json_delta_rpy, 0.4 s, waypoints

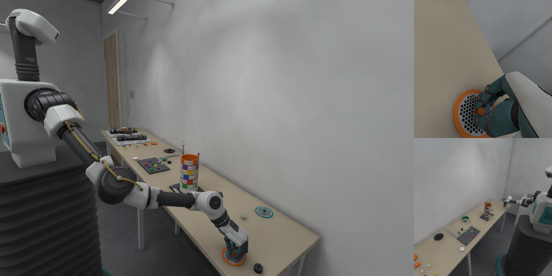R 359 -730 18, 0 0 -100, 43 -91 0, 6, tips 15 34 124, 24 55 126, 6 57 126, -10 40 62, -21 39 56. Base. Camera -201 -990 609, 77 58 -26, 62 -78 7

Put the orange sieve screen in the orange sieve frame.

{"arm": {"position": {"x": 1.3, "y": 2.5, "z": 36.9}, "rotation": {"roll": 0.1, "pitch": 0.0, "yaw": 0.5}, "grip": 0.00, "thumb": {"thumb_x": 1.0, "thumb_y": 9.0, "thumb_z": -2.9}, "index": {"index_x": -0.8, "index_y": -5.1, "index_z": -1.8}, "middle": {"middle_x": -0.1, "middle_y": -3.8, "middle_z": -2.1}, "ring": {"ring_x": 0.0, "ring_y": 0.1, "ring_z": -4.0}, "little": {"little_x": 0.0, "little_y": 0.5, "little_z": -2.9}}, "base": {"forward": 0.2, "left": 0.1, "turn_left": 0.0}}
